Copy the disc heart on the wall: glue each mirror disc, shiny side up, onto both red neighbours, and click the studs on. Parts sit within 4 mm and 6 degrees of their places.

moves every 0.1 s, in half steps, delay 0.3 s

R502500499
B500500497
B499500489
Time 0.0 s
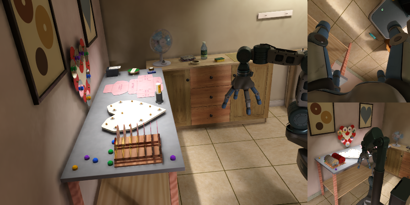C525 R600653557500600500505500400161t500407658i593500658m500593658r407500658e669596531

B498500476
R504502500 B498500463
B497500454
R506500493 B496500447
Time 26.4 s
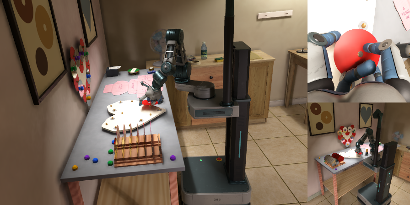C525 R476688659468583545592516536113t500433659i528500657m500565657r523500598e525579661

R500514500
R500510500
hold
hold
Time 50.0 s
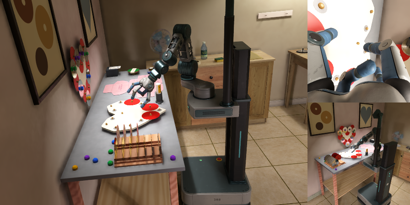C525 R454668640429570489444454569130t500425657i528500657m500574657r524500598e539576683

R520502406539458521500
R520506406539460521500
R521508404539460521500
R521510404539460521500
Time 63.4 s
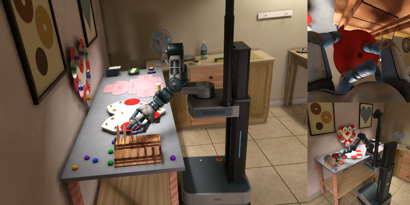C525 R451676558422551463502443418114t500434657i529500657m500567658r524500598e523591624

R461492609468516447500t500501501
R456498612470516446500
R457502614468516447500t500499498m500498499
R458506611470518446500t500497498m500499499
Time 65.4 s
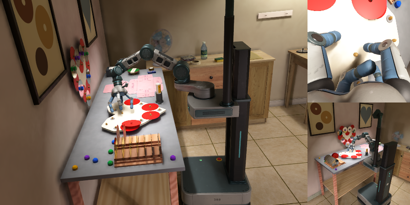C525 R429686644510579440401510496112t500433657i528500657m500564657r524500598e479606691

Rt500493500m500505500
hold
Rt500494500m500505500
Rt500497500m500504500
Rm500503500
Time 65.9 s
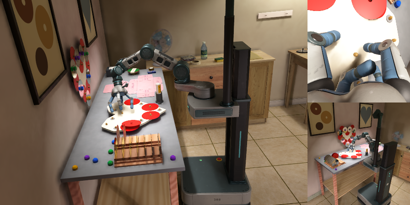C525 R428686644510580440401510497118t500430657i528500657m500566657r524500598e479606691

Rm500503500
Rm500503500
hold
Rm500502500
Rm500502500
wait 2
R506488488500506500500
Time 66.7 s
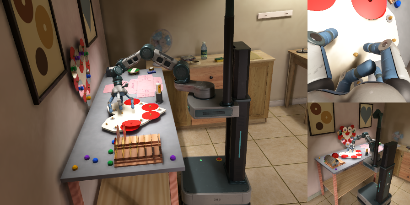C525 R428686644510580440401510497129t500425657i528500657m500573657r524500598e479606691

R512478474503514501500
R522466452504524503500
R530460433504532505500
R541466414504540505500
R548476402503544505500
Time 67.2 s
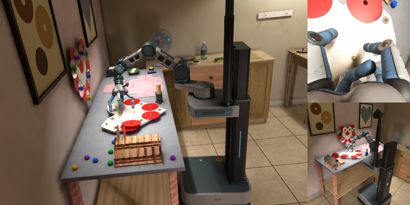C525 R430683640505580441401509504130t500425657i528500657m500574657r524500598e482602690

R550488395502544508500
R550498396502544508500
R546502405501540506500
R540502417500534504500e543484455
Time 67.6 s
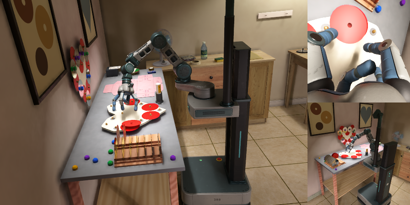C525 R438677621485581444406505533130t500425657i528500657m500574657r524500598e499586680

R529500440500524504500e528492467
R520498462500516504500
R508500480
hold
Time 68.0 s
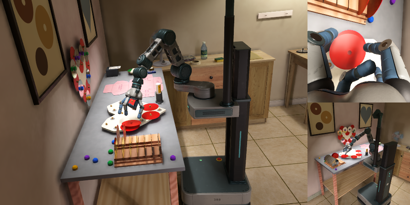C525 R447677602467580451418501557130t500425657i528500657m500574657r524500598e512579668

hold
hold
R509498487497510493500
R521498474495522485500
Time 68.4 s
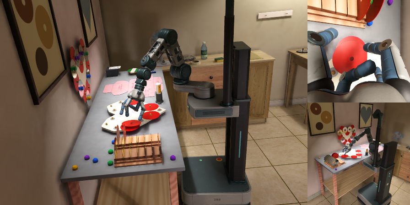C525 R448677599463580453421500562130t500425657i528500657m500574657r524500598e514578665

R536508459494532478500
R541518452494540474500
R533522458493536477500
R523520474497524484500
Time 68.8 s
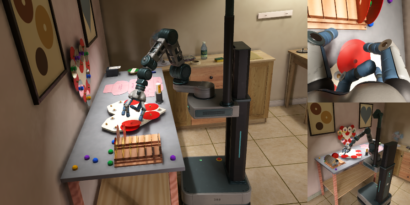C525 R450677596464581454426505567130t500425657i528500657m500574657r524500598e515578663

R510518489498512492500
R505516496
R500514500
R501514502
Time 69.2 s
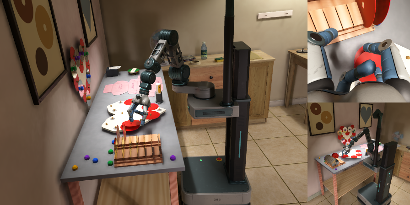C525 R457682588466585459448519583130t500425657i528500657m500574657r524500598e515578655

R500514500
R500512500
hold
R500502500
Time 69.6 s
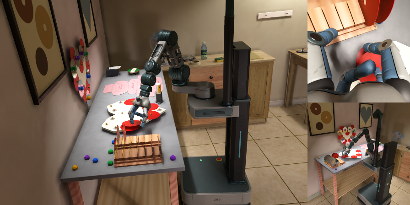C525 R458685588466585459448519583130t500425657i528500657m500574657r524500598e514579653

R500502500
Rm500501501
Rm500500501
hold
R500502496
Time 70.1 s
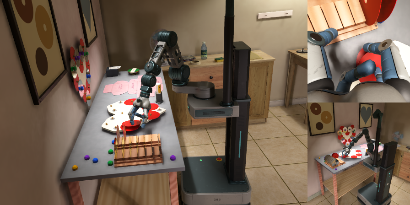C525 R458686588466585460448519583130t500425657i528500657m500574657r524500598e513579652

R503502492m500501500
R504502489m500500499
R504500489
R506500488m500498500
R505500491m500499500
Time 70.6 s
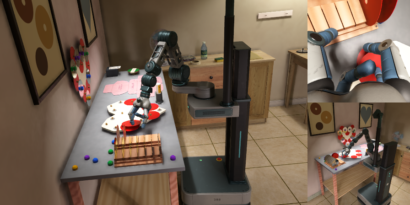C525 R458686587466585460448519584132t500425657i528500657m500577658r524500598e513579652

R504500494
Rm500499500
Rm500499500
Rm500499500
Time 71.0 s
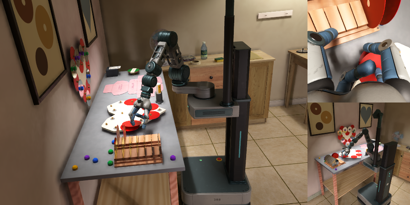C525 R459686585466585460448519583133t500425657i528500657m500578657r524500598e513579651

R500498500m500499500
R498486501m500499500
R497474504498498501500
R490476516500484509500
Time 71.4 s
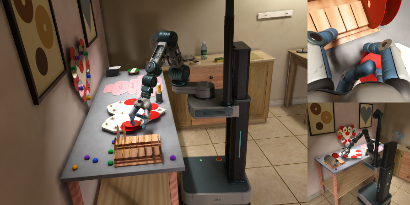C525 R459686585466585460448519583135t500425657i528500657m500579656r524500598e513579651

R483490530501470520500
R477504540499458527500
R472510544498450532500
R470514550498448534500
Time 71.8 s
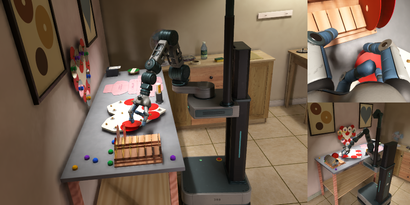C525 R458682586466584458444518581134t500425657i528500657m500578656r524500598e515578654

R472514549498450532500
R476510538499458527500
R482508528499470521500
R492504515499484512500
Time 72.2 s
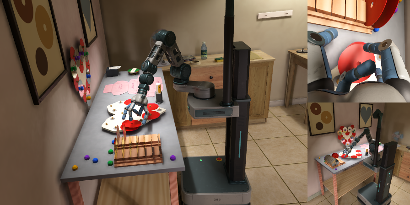C525 R452684596465575444415500553134t500425657i528500657m500578656r524500598e511580662

hold
R500500500500498500500
R499500498
hold
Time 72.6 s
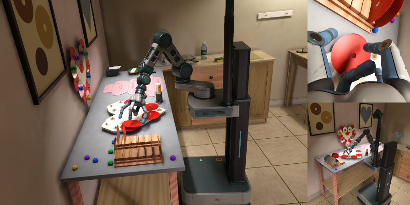C525 R449685601467570437407489536134t500425657i528500657m500578656r524500598e506584669

R500500500
R500502500500498500500
R499508503502488499500
R498514505501474497500
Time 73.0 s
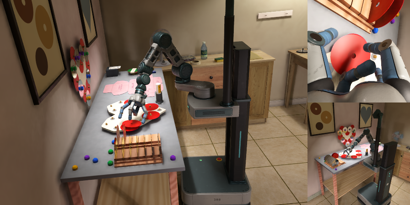C525 R449685601468570437407489535134t500425657i528500657m500578656r524500598e505584669

R496518506499466498500
R494518507499466498500
R496518502499478498500
R497518499
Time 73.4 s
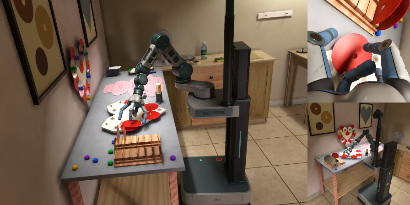C525 R449687601476571434403490523134t500425657i528500657m500578656r524500598e502586670

R499518498
R499516498500500500500
R499512498
hold
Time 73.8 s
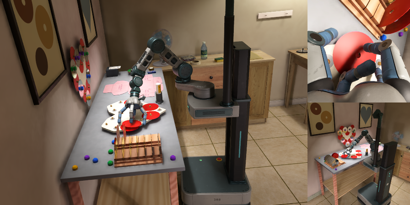C525 R448691602486571431401491510134t500425657i528500657m500578656r524500598e495591671

hold
hold
Rt500507500m500493501
hold
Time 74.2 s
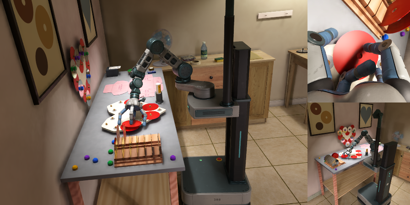C525 R448693601486571431401491510134t500425657i528500657m500578656r524500598e493593671

Rt500507500m500493501
Rm500493501
Rm500493501
Rm500494500
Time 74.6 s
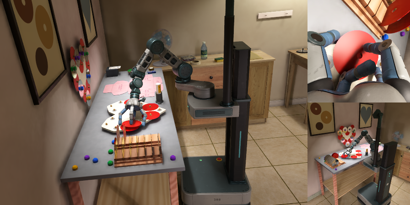C525 R448693601486571431401491510122t500431657i528500657m500573657r524500598e493593671

Rm500494500
Rt500501500m500493500
Rt500502500m500493500
Rt500503500m500493500
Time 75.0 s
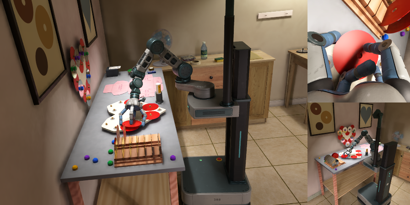C525 R448693601486571431401491510115t500433657i528500657m500567658r524500598e493593671

Rt500505500m500493500
Rt500506500i501500500
R500498500
R500492500
R500486500
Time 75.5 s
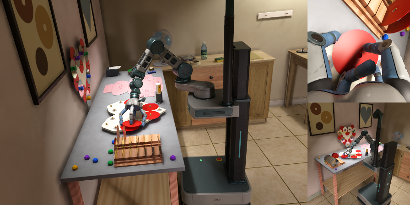C525 R448693601486571431401491510113t500433657i528500657m500565658r524500598e493593671

R501484502
R501486502
R500490500
hold
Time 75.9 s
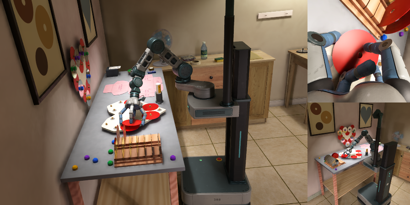C525 R448691601486571431401491510113t500434657i529500657m500565658r524500598e494592671

hold
hold
R494488512501498497500
R489474523505496496500
R481470535506496495500
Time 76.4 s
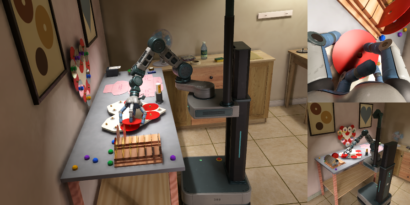C525 R448689601486571431401491510113t500434657i529500657m500565658r524500598e495591671

R479474543507496492500
R472482558506494490500
R467490566508494489500
R465498570509494491500
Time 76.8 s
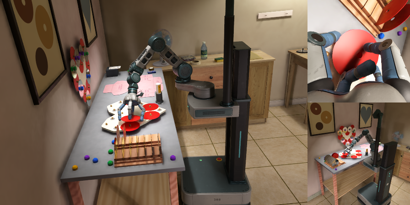C525 R446685606489573432401493508113t500434657i529500657m500565658r524500598e496589674

R464502568509494491500
R465506570509494491500
R466510569508494489500
R466514567508494489500
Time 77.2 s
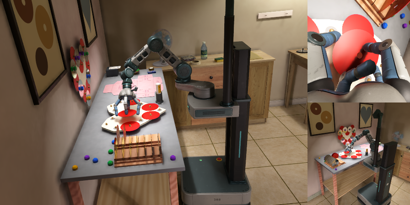C525 R440683619497577437400500504113t500434657i529500657m500565658r524500598e492591680

R467516565509494491500
R471514556508494494500
R480510543506496495500
R489506523
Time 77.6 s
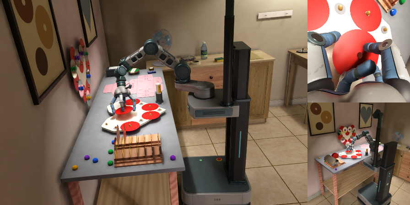C525 R433685634506581442400507499113t500434657i529500657m500565658r524500598e485598685

hold
hold
hold
R500510500
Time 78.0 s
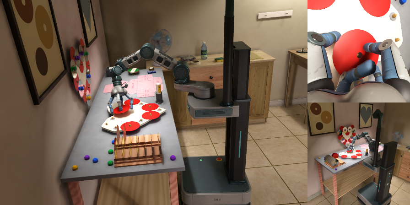C525 R428687644511583446401511497113t500434657i529500657m500565658r524500598e479604688

R502520499501500497500
R502522499e493518503
R499518498
R500514500
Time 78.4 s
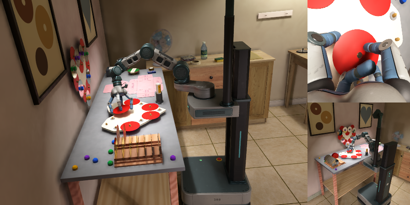C525 R428687644511583446401511497113t500434657i529500657m500565658r524500598e479604688

R500512500
R500508500
hold
hold
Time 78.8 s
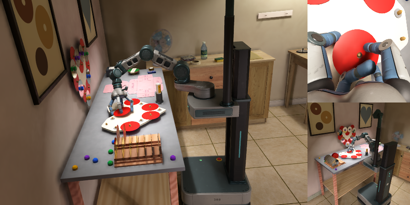C525 R428692644512583446401512497113t500434657i529500657m500565658r524500598e478607689

hold
Rt500491499i499500500m500507499
Rt500488499
Rt500488498m500507499
Rt500495500m500504500
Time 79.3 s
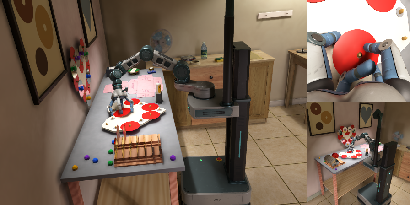C525 R428693644512583446401512497113t500434657i529500657m500565658r524500598e478607689

Rt500501501
Rt500503502
Rt500503501m500501501
Ri501500500
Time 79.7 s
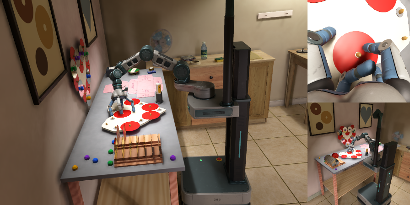C525 R428693644512583446401512497132t500421656i528500657m500572657r524500598e478607689

Rt500501500m500501500
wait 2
R491482500
R483462497
R480446476502494513500
R482438449502486528500
